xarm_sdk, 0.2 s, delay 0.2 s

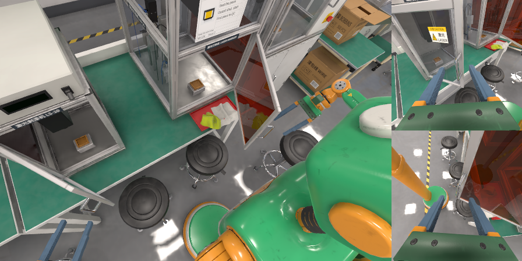R 259 -324 1027, 11 66 -75, 99 -16 0, 61. L 326 443 1040, 76 -54 -37, -58 -82 0, 61. Camera 176 216 1663, 33 -32 -89, -54 -84 10
right.set_servo_cartesian([259.0, -323.9, 1026.8, 179.6, -41.7, 81.0])
right.set_gripper_position(644)
left.set_servo_cartesian([325.8, 442.8, 1039.6, 179.6, -68.1, -34.8])
left.set_gripper_position(644)

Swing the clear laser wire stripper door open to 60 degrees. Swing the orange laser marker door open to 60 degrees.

right.set_servo_cartesian([254.6, -351.3, 1054.6, 179.6, -41.7, 80.0])
right.set_gripper_position(846)
left.set_servo_cartesian([303.8, 456.4, 1069.5, 179.2, -68.5, -34.4])
left.set_gripper_position(846)
